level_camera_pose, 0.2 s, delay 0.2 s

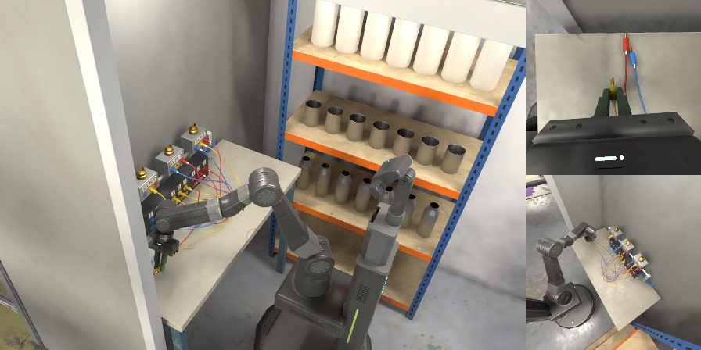R -319 1401 1075, -15 93 -35, -92 0 40, 12. Base. Camera 2256, 3 66 75, 100 -4 0
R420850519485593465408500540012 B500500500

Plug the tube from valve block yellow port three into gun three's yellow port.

R421849519485593465408500539000
